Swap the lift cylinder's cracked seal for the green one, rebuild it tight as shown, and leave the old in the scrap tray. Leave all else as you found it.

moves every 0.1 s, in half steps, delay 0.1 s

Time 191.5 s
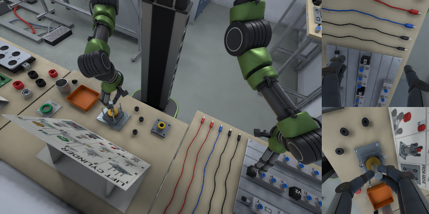C555 R463652357489598485439481423006t500489644i512513646m488512646e452587438 L609646308500600500535500594126t500575645i512426647m488426647e573570371

R496496500500508500500t500497500i500502500m500502500
R498494500500550502500t500497500i500504500m500504500
R500492498500596502500t500493500i500507500m500508500
R502494496500630500500t500492501
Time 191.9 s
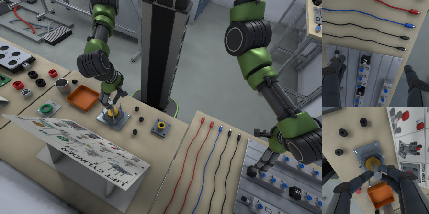C555 R463651356487598486433481428013t500485644i512515646m488515647e452587438 L609646308500600500535500594126t500575645i512426647m488426647e573570371

R502496496498644500500t500493501
R500498496498648498500t500497501
R498500498498648498500i500501501
R498498498498648498500
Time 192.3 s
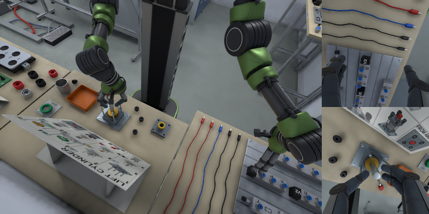C555 R463651355480598500402480498027t500477645i512521646m488522647e451588441 L609646308500600500535500594126t500575645i512426647m488426647e573570371

R496498498498648500500
R496498498498648500500
R496500496498638500500
R498500498498598500500
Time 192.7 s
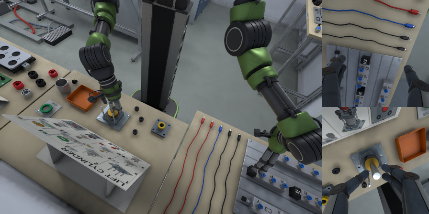C555 R462651355487598516437480575027t500477645i512522647m488522647e451589446 L609646308500600500535500594126t500575645i512426647m488426647e573570371

hold
R498498502498518500500
hold
hold
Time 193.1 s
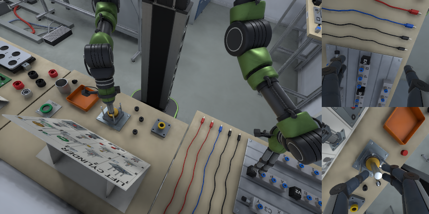C555 R463651354495598519474480594027t500478645i512522647m488522647e451589447 L609646308500600500535500594126t500575645i512426647m488426647e573570371

hold
R500500504t500505500i500494500m500495500
hold
Rt500505500i500494500m500495500
R500500502t500505500i500494500m500495500
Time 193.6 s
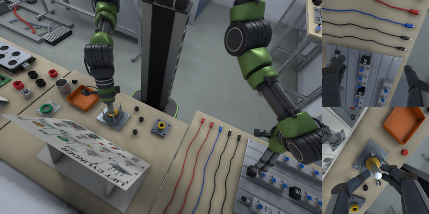C555 R462651354495598519474481595020t500481645i512518647m488519647e451589447 L609646308500600500535500594126t500575645i512426647m488426647e573570371

Rt500505500i500494500m500495500
Rt500505500i500494500m500494500
Rt500505500i500499499m500499499
R500500502500492500500t500504498i500495498m500496498
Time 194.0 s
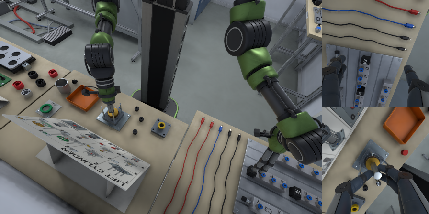C555 R463651354495598519474481595010t500486646i512513648m488514647e451589447 L609646308500600500535500594126t500575645i512426647m488426647e573570371

R502504504500450500500t500510495i500490496m500491496
R504506506500404500500t500515491i500485493m500485494
R504506508500370500500t500516492i500485493
R504506510500358498500i500486494
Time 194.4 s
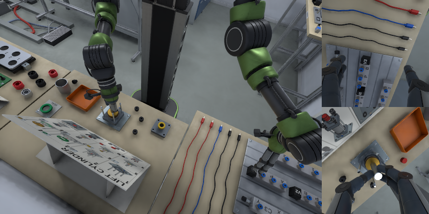C555 R463652355488598516444480580006t500488644i512511646m488513646e451589446 L609646308500600500535500594126t500575645i512426647m488426647e573570371

R504504512500352498500i500487495
R502504514500352498500
R500504514502352498500
R498506516502352498500
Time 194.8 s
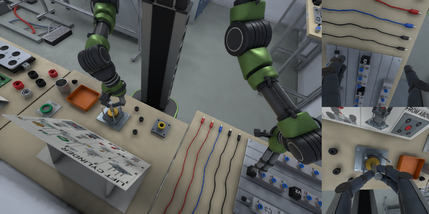C555 R464652355480598501402480509006t500489644i512511646m488513646e451588443 L609646308500600500535500594126t500575645i512426647m488426647e573570371

R496506516502352498500
R494506514504360500500
R494506512504400500500
R496506510
